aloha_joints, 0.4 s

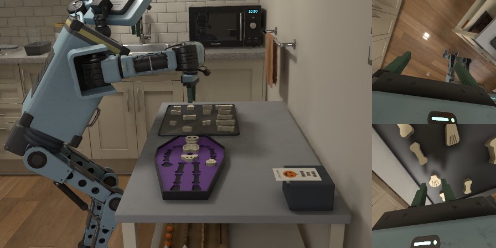R joints 130 16 -99 90 -84 83 110, 522 -32 53, 0 0 -100, -60 -80 0, 37. L joints 38 121 20 104 127 -103 23, 376 441 321, 0 0 -100, 0 -100 0, 110. Torso joints 310. Base. Camera -89 -1840 555, 29 91 -31, 95 -31 -3
[0.655, 2.104, 0.346, 1.820, 2.208, -1.796, 0.401, 1.00, 2.266, 0.280, -1.729, 1.575, -1.459, 1.446, 1.919, 0.33, 0.310, 0.000, 0.000, 0.000]

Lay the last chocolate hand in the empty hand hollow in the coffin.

[0.656, 2.104, 0.346, 1.821, 2.208, -1.796, 0.402, 1.00, 2.239, 0.276, -1.752, 1.581, -1.496, 1.423, 1.924, 0.41, 0.310, 0.000, 0.000, 0.000]
